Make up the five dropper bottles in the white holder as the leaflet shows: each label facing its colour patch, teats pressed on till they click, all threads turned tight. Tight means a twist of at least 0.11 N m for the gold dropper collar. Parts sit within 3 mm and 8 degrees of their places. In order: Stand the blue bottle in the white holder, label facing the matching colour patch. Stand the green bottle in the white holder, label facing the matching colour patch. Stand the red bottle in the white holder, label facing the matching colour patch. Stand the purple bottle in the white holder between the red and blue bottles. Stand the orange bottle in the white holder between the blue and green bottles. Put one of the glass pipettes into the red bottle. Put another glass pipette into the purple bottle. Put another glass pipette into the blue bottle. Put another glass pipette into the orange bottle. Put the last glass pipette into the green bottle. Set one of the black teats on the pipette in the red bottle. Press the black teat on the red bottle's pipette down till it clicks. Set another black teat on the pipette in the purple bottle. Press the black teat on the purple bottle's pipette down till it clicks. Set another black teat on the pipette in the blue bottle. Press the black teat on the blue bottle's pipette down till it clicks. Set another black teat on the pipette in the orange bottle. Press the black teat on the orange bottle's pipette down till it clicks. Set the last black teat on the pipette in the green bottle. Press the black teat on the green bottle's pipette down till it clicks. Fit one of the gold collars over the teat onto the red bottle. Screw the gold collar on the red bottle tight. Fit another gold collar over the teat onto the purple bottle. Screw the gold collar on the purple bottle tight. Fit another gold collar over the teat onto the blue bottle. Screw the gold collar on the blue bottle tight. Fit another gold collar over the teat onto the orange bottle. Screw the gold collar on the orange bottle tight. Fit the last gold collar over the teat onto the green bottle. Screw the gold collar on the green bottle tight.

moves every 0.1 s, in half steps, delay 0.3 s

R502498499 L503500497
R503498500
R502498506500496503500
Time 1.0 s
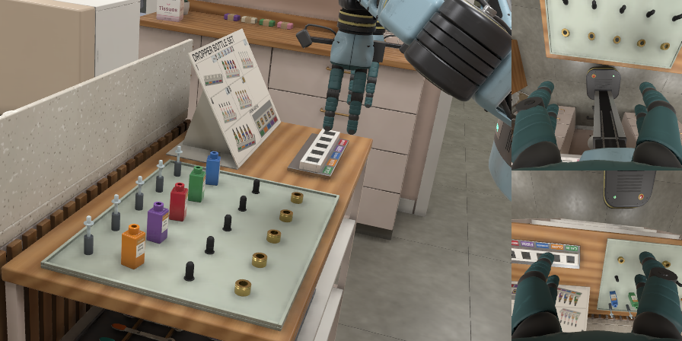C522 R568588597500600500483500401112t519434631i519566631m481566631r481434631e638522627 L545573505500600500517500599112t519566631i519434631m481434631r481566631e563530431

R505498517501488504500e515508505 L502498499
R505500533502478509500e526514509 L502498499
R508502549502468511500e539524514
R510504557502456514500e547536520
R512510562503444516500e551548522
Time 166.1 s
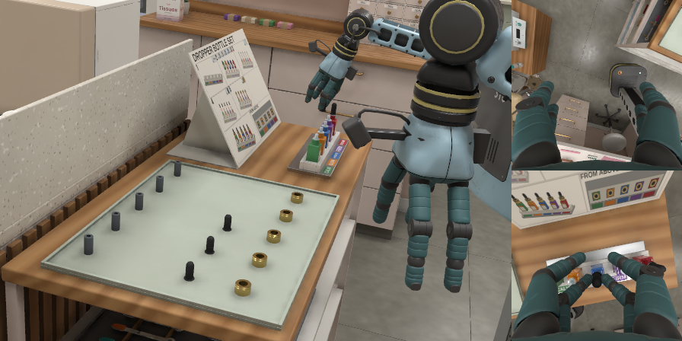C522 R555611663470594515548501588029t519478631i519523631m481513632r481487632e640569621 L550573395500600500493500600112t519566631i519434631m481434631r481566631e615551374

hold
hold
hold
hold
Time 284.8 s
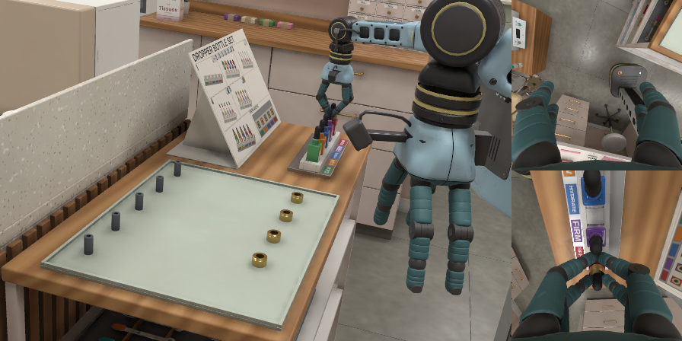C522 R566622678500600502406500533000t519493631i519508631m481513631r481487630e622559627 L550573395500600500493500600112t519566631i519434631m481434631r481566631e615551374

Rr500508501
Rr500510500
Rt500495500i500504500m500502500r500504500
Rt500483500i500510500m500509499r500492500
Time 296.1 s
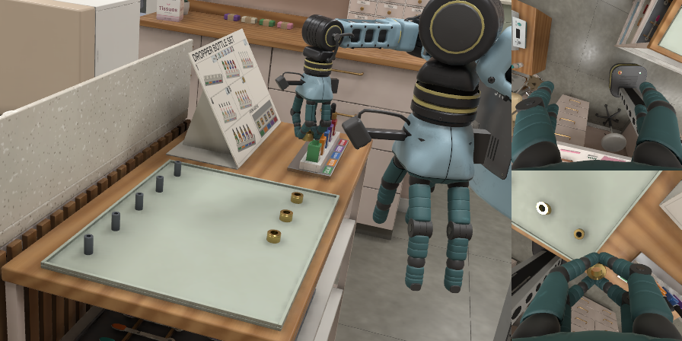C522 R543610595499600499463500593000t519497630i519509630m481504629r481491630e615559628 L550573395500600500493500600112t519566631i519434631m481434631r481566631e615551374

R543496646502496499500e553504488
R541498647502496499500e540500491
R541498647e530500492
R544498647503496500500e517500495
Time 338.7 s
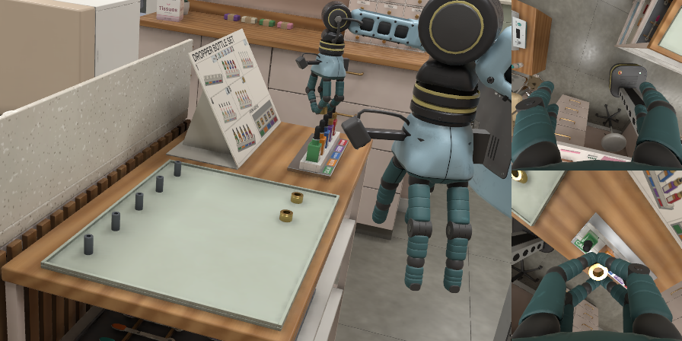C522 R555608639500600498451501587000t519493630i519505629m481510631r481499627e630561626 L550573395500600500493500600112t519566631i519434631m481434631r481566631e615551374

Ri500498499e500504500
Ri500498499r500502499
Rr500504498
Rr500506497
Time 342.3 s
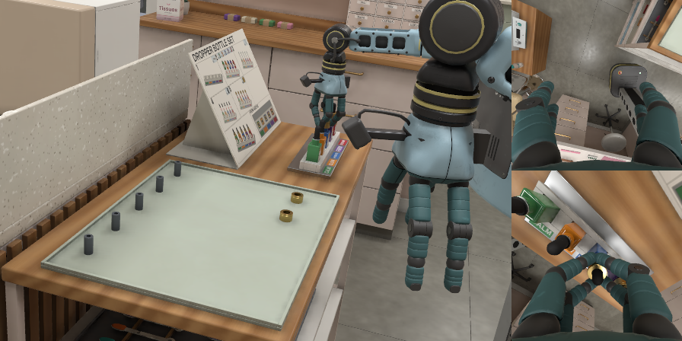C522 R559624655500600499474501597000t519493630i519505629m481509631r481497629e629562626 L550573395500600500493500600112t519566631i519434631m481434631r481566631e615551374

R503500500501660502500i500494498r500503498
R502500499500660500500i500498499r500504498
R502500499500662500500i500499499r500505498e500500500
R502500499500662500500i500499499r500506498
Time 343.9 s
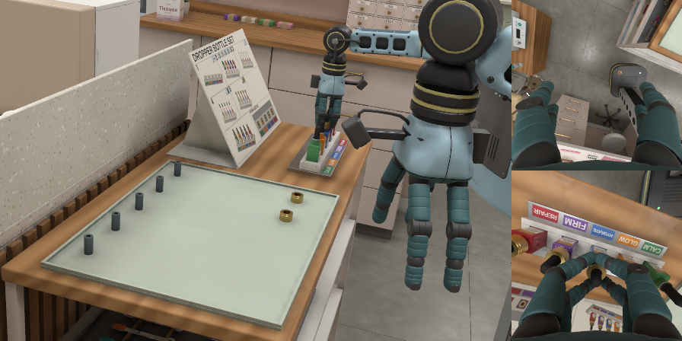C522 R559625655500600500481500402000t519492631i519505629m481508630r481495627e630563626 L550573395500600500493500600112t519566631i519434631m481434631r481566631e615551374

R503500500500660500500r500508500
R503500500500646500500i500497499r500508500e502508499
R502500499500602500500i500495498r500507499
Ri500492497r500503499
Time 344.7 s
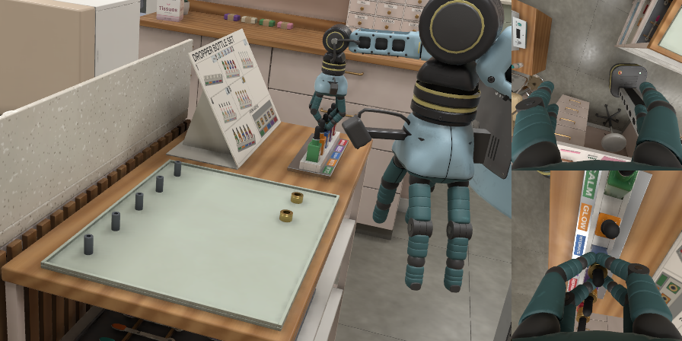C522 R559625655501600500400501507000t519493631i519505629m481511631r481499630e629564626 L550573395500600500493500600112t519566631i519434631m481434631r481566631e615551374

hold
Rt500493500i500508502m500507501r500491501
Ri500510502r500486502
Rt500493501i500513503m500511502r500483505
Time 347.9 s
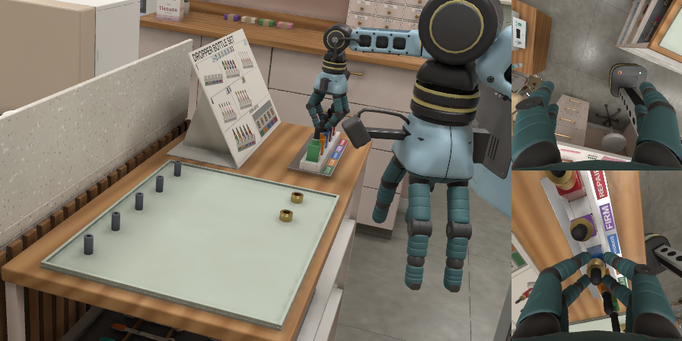C522 R559624655500600500594500466015t519485631i519516631m481515631r481484631e630562626 L550573395500600500493500600112t519566631i519434631m481434631r481566631e615551374

R502498499498340501500
R503498500498340501500e500500500
R503498500498338501500
R502498499501338502500
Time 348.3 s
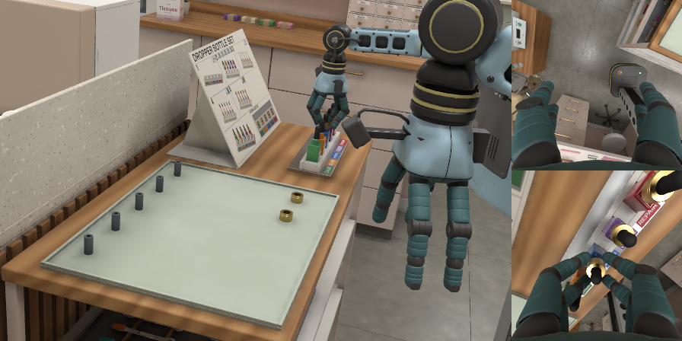C522 R559624655500600500590500543015t519485631i519516631m481515631r481484631e629562626 L550573395500600500493500600112t519566631i519434631m481434631r481566631e615551374

R502500499501338502500e500498500
R502500499500340500500
R503500500500340500500e496504501
R503498500500340500500
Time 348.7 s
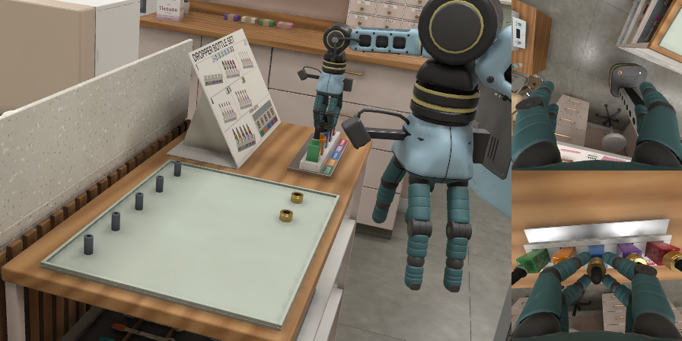C522 R559624655500600500512500599015t519485631i519516631m481515631r481484631e630561626 L550573395500600500493500600112t519566631i519434631m481434631r481566631e615551374

R503498500500346500500
R503498500500388500500e496502501
R502500499500436500500
hold
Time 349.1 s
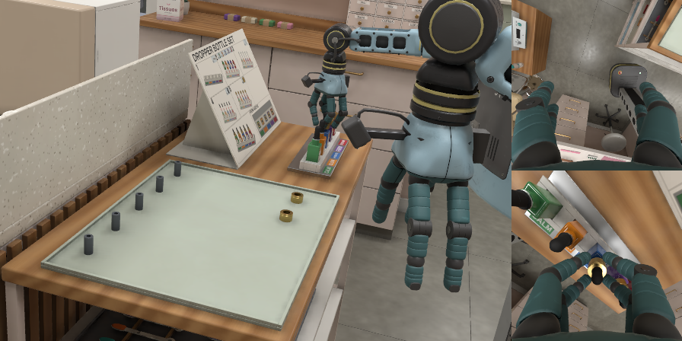C522 R559624655500600500430500572015t519485631i519516631m481515631r481484631e630561626 L550573395500600500493500600112t519566631i519434631m481434631r481566631e615551374

hold
hold
hold
hold
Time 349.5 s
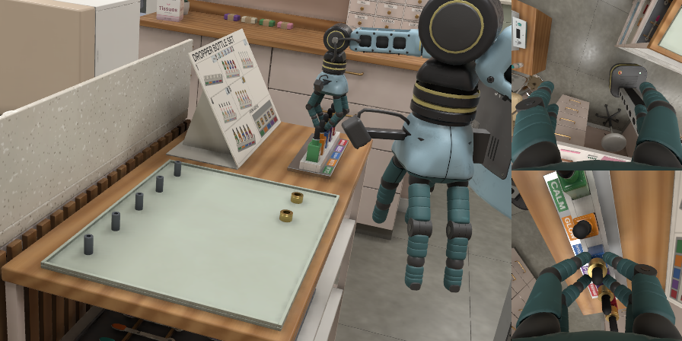C522 R559624655500600500413500550015t519485631i519516631m481515631r481484631e630562626 L550573395500600500493500600112t519566631i519434631m481434631r481566631e615551374

Rt500511498i500487497m500488497r500513497
hold
R503498500i500489497r500511497
Rt500506498i500493497m500492497r500507497
Rt499504499i500491496m500489497r500509496
Rt499503499i500490495m500489496r500512493
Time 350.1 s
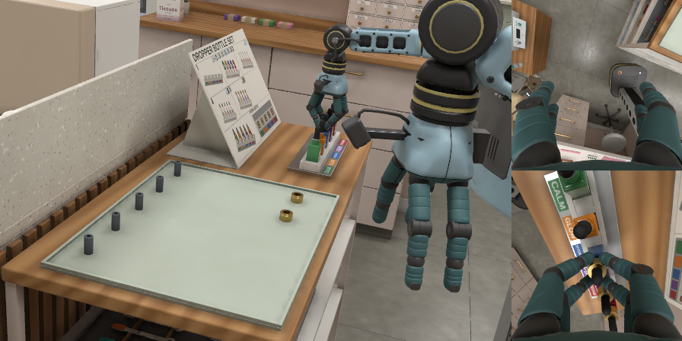C522 R559624655500600500413500550000t519493630i519507630m481508629r481493630e630562626 L550573395500600500493500600112t519566631i519434631m481434631r481566631e615551374

Ri500494498m500494498r500509496
R502498499i500496498m500496498r500505497
Rm500497498r500504498
Ri500496498
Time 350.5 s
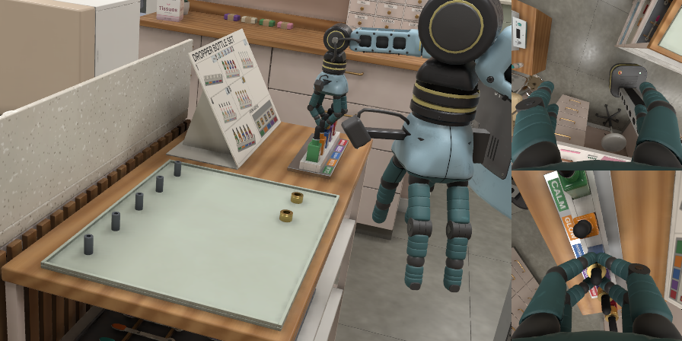C522 R559624655500600500413500550000t519493631i519506629m481506630r481494629e630562626 L550573395500600500493500600112t519566631i519434631m481434631r481566631e615551374

Rt500504498i500496498
Rt500507496r500504498
Rt500509495
Rt500505498
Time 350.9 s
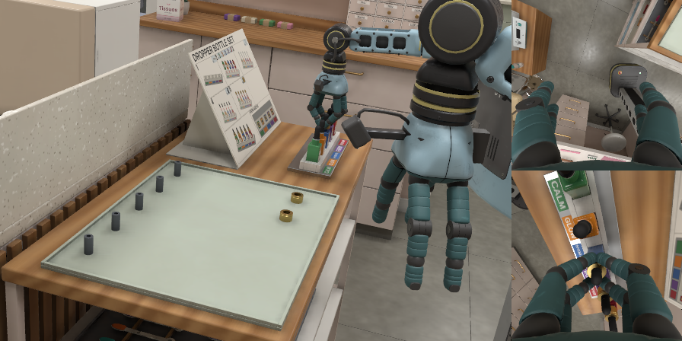C522 R559624655500600500413500550000t519493631i519507630m481507629r481493629e630562626 L550573395500600500493500600112t519566631i519434631m481434631r481566631e615551374

Rt500502499
R502498499500532500500t500501500i500495498
R503498500500580500500
R503498500500622500500e496502501
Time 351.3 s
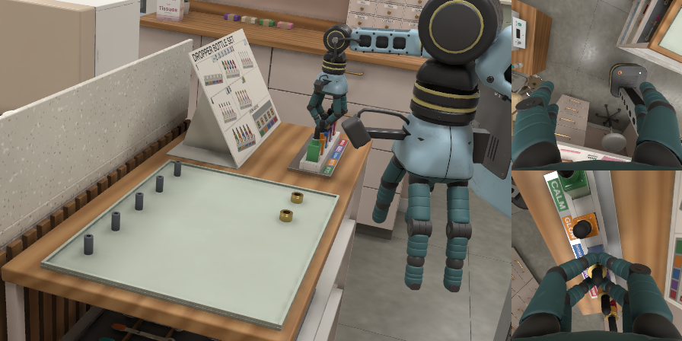C522 R559624655500600500413500550000t519495629i519508630m481507629r481493629e630562626 L550573395500600500493500600112t519566631i519434631m481434631r481566631e615551374

R503500500500646500500
R502500499500656500500e502506499
R502498499500660500500
R502498499500662500500
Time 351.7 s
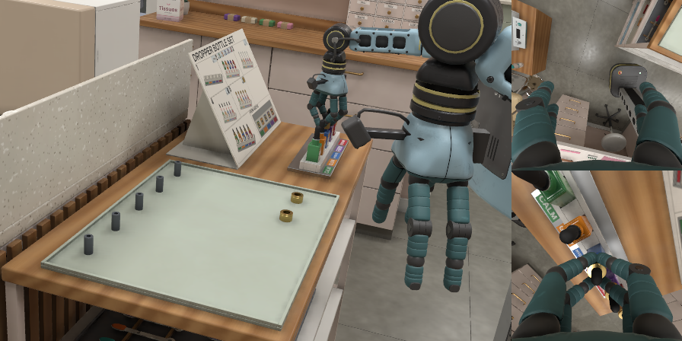C522 R559624655500600500435500576000t519494630i519507629m481507629r481494629e629561626 L550573395500600500493500600112t519566631i519434631m481434631r481566631e615551374

R502498499500662500500e502504499
R503498497501662502500
R504498499501662502500
R504500499500660500500e500504500
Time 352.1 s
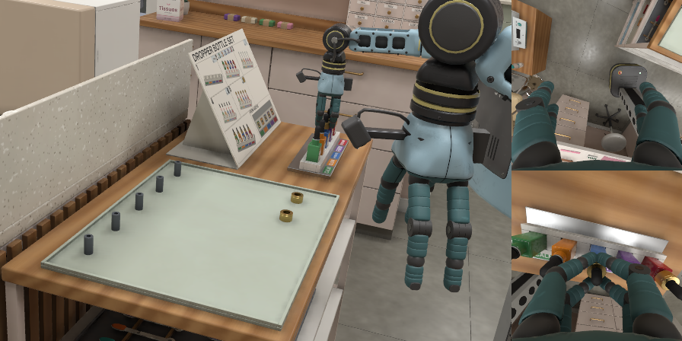C522 R559624655500600500527500596000t519494630i519507629m481507629r481494629e629561626 L550573395500600500493500600112t519566631i519434631m481434631r481566631e615551374

R503498500500660500500
R502498499500662500500
R502498499500662500500e502506499
R502498499500662500500
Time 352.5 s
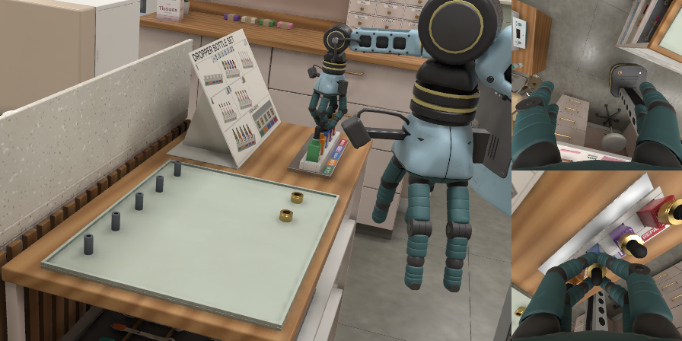C522 R559624655500600500592500539000t519494630i519507629m481507629r481494629e630562626 L550573395500600500493500600112t519566631i519434631m481434631r481566631e615551374

R502498499500662500500
R503498500500662500500e500500500
R503498500500662500500
R503498500500660500500e496506501
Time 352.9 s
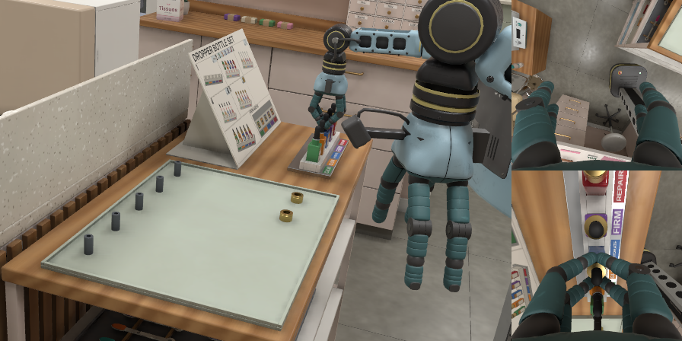C522 R559624655500600500588500452000t519494630i519507629m481507629r481494629e630562626 L550573395500600500493500600112t519566631i519434631m481434631r481566631e615551374

R502498499500660500500
R502500499500662500500e496506501
R502500499500662500500
R502498499500662500500
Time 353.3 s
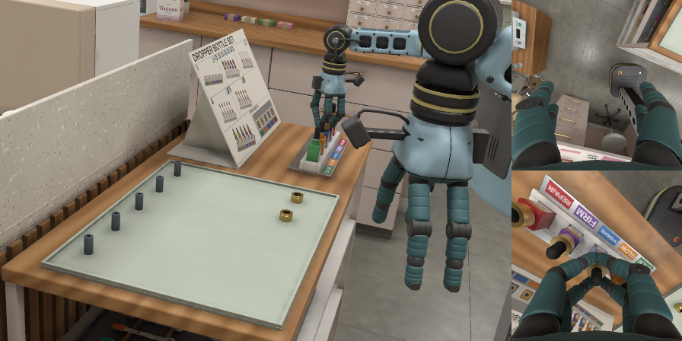C522 R559624655500600500517500401000t519494630i519507629m481507629r481494629e630562626 L550573395500600500493500600112t519566631i519434631m481434631r481566631e615551374

R503498500500662500500e502506499
R503498500500662500500
R503498500500660500500
R502498499500630500500
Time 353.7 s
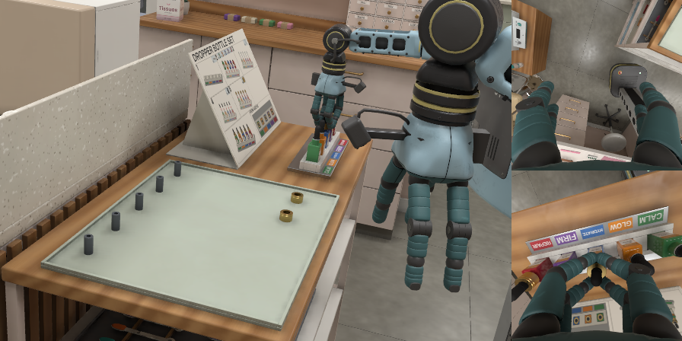C522 R559624655500600500433500426000t519494630i519507629m481507629r481494629e630563626 L550573395500600500493500600112t519566631i519434631m481434631r481566631e615551374

R502498499500582500500
hold
hold
hold
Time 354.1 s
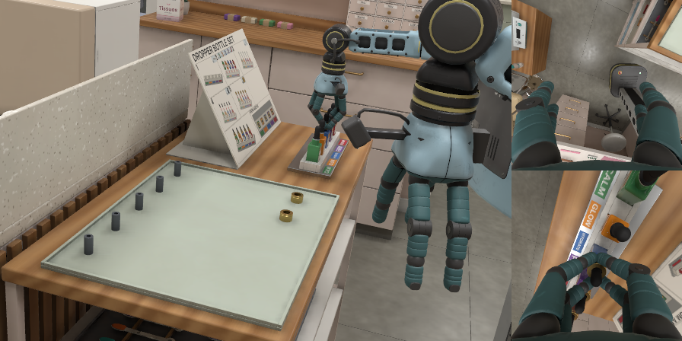C522 R559625655501600500400501498000t519494630i519507629m481507629r481494629e629563626 L550573395500600500493500600112t519566631i519434631m481434631r481566631e615551374

hold
hold
Rt500491501i500509502m500509502r500491502
hold
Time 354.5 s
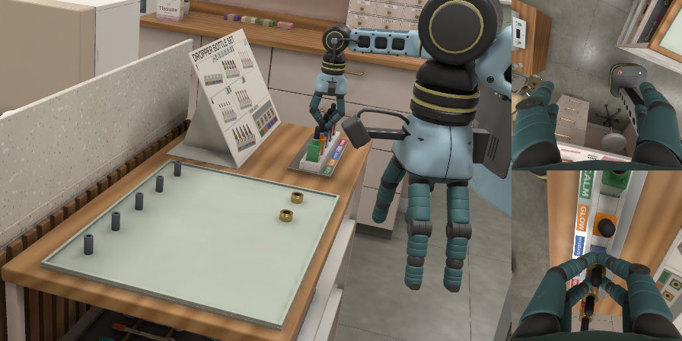C522 R559625655501600500400501508000t519494630i519507629m481507629r481494629e629562626 L550573395500600500493500600112t519566631i519434631m481434631r481566631e615551374

Rt500491501i500512502m500509502r500489502
Ri500513501m500510501
Rt500499500i500513501m500510501r500498500
Ri500504500m500504500
Ri500496500m500498500
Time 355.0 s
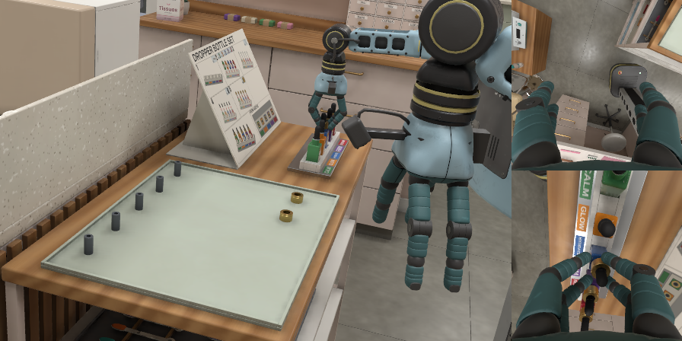C522 R559624655501600500400501508017t519484631i519517631m481516631r481484631e629562626 L550573395500600500493500600112t519566631i519434631m481434631r481566631e615551374

Ri500493500m500495500r500501500
Ri500493500m500495500r500501500
hold
hold
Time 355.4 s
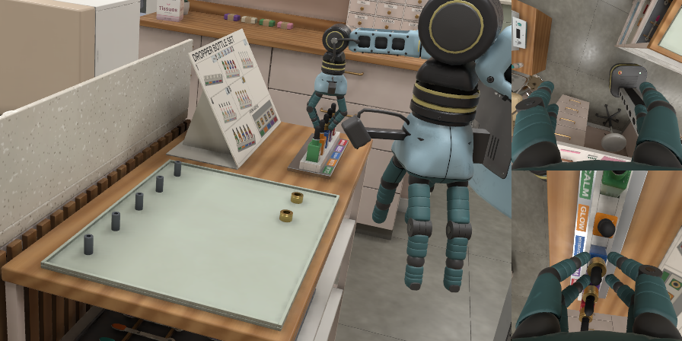C522 R559624655501600500400501508019t519484631i519520632m481519632r481484631e629562626 L550573395500600500493500600112t519566631i519434631m481434631r481566631e615551374

hold
R502498499500450500500e502510499
R502498499498400501500
R502498499498362501500
R504500499500348500500e504496499
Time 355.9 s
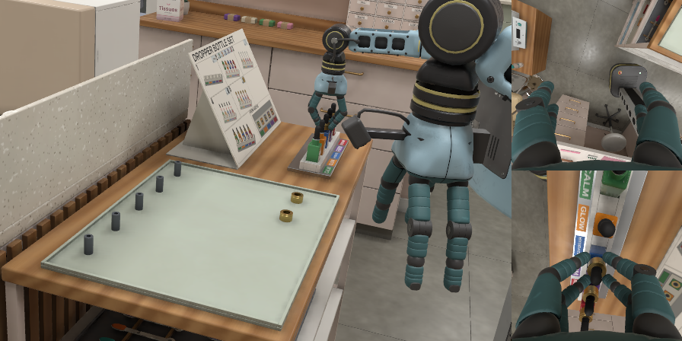C522 R559624655501600500400501507015t519484631i519515632m481516632r481484631e629563626 L550573395500600500493500600112t519566631i519434631m481434631r481566631e615551374

R503500500500342500500
R503500500500340500500e500498500
R502498499500338500500
R502498499500338500500e500500500
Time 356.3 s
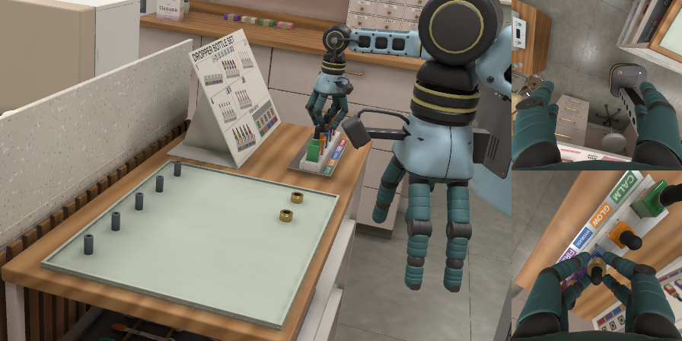C522 R559624655500600500421500439015t519484631i519515632m481516632r481485631e630563626 L550573395500600500493500600112t519566631i519434631m481434631r481566631e615551374

R502498499500338500500
R502498499500338500500e502506499
R502500499500340500500
R503500500500340500500
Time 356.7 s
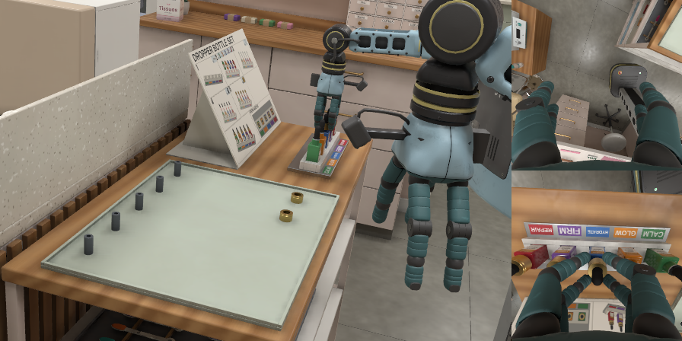C522 R559624655500600500499500400015t519484631i519515632m481516632r481485631e629562626 L550573395500600500493500600112t519566631i519434631m481434631r481566631e615551374

R503500500500340500500e500498500
R503498500500338500500
R502498499498338501500e500502500
R502498499498338501500
